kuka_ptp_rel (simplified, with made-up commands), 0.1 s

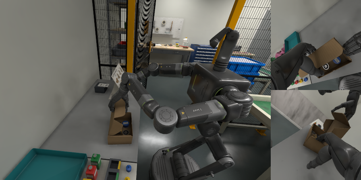R joints 80 27 -124 44 1 68 63, 534 -144 865, -3 40 -92, -7 91 40, 96, tips 15 -12 123, 21 104 125, 4 106 125, -13 107 122, -28 104 102. L joints 78 13 -67 76 53 -95 59, 556 30 1024, -25 -2 -97, -97 -8 25, 85, tips 15 3 124, 21 -97 125, 4 -97 125, -12 -97 122, -27 -95 107. Torso joints 345. Base. Camera 467 670 1523, 0 -87 -49, -100 -2 5

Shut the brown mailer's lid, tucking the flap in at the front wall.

R: PTP_REL {A1 -0.04, A2 -0.04, A3 0.01, A4 -0.09, A5 0.01, A6 0.04, A7 0.00}
R: GRIP(86.5)
L: PTP_REL {A1 -1.27, A2 0.57, A3 -0.45, A4 1.57, A5 -0.94, A6 0.50, A7 1.04}
L: GRIP(83.2)
L: SET_index({index_x 1.1, index_y 0.8, index_z 0.8})
